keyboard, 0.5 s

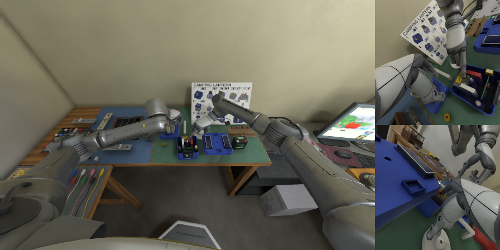R 62 616 489, -25 96 -11, -88 -28 -39, 76, tips 9 -10 133, 15 117 132, 6 47 80, -11 43 72. L -63 530 489, 0 100 0, -50 0 -87, 29, tips 13 -19 134, 16 -80 136, 7 -47 80, -11 -43 71. Base. Head 8 46. Camera 684, 0 72 69, 100 0 0

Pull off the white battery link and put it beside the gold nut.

R> x16 index 1 -7 1 L> d25 f17 s39 q25 thumb 0 -3 0
